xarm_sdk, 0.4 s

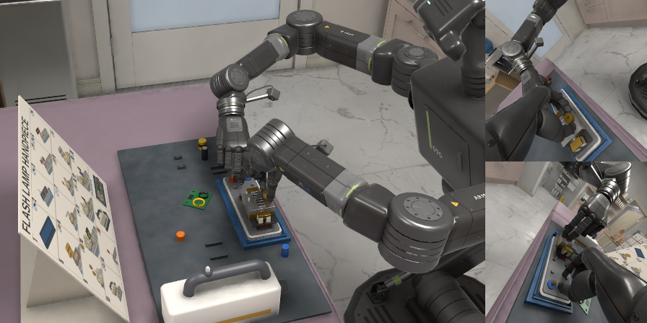R 524 -206 54, 7 26 -96, 21 94 27, 2, tips 15 34 124, 16 60 125, 7 43 74, -10 40 66, -21 39 59. L 505 -86 100, 0 0 -100, 25 97 0, 22, tips 17 -29 125, 23 -66 125, 6 -66 125, -10 -42 57, -22 -41 51. Camera 921 868 950, -28 -75 -60, -94 33 3
right.set_servo_cartesian([523.8, -205.6, 53.6, 164.5, 0.6, 167.4])
right.set_gripper_position(22)
right.move_thumb(15.1, 34.2, 124.0)
right.move_index(15.8, 60.0, 125.2)
right.move_middle(6.5, 43.5, 74.0)
right.move_ring(-9.8, 40.2, 65.8)
right.move_little(-21.3, 39.1, 59.2)
left.set_servo_cartesian([504.8, -86.5, 100.0, 179.8, 0.0, 165.4])
left.set_gripper_position(197)
left.move_thumb(16.7, -28.5, 124.7)
left.move_index(23.2, -65.9, 125.2)
left.move_middle(6.2, -65.7, 125.4)
left.move_ring(-9.7, -42.1, 56.6)
left.move_little(-22.0, -41.4, 51.3)

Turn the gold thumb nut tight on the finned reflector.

right.set_servo_cartesian([522.6, -206.2, 42.9, 164.6, 0.3, 167.6])
right.set_gripper_position(168)
right.move_thumb(14.2, 17.7, 126.8)
right.move_index(15.7, 60.4, 125.2)
right.move_middle(6.5, 43.4, 74.0)
right.move_ring(-9.9, 41.0, 65.3)
right.move_little(-21.5, 38.7, 59.5)
left.set_servo_cartesian([503.6, -86.7, 100.2, 180.2, -0.1, 203.4])
left.set_gripper_position(221)
left.move_thumb(15.9, -26.3, 124.1)
left.move_index(23.6, -67.6, 125.2)
left.move_middle(6.2, -66.3, 125.5)
left.move_ring(-9.7, -40.0, 65.1)
left.move_little(-21.5, -39.1, 58.4)
